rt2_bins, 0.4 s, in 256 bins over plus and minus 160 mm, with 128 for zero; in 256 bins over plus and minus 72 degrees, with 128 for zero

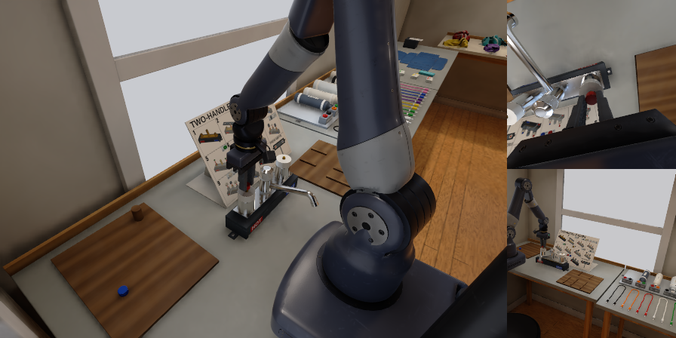R 398 -77 162, 0 0 -100, 0 100 0, 21. Base. Camera 56 388 655, 45 -65 -61, -81 -59 3

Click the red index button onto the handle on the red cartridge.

0 128 128 124 128 128 128 231 128 128 128
